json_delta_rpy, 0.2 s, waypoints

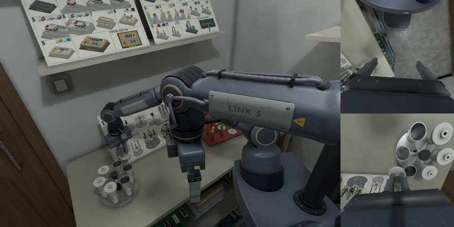R 628 -347 148, -1 0 -100, 81 58 -1, 15. L 377 25 376, 0 0 -100, 0 100 0, 110. Base. Camera 424 317 727, -5 -86 -51, -99 11 -9

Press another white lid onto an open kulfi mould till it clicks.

{"right": {"position": {"x": 12.0, "y": 6.1, "z": 2.0}, "rotation": {"roll": 0.0, "pitch": -0.4, "yaw": 0.0}, "grip": 0.00}, "left": {"position": {"x": -0.6, "y": -0.1, "z": 0.2}}}
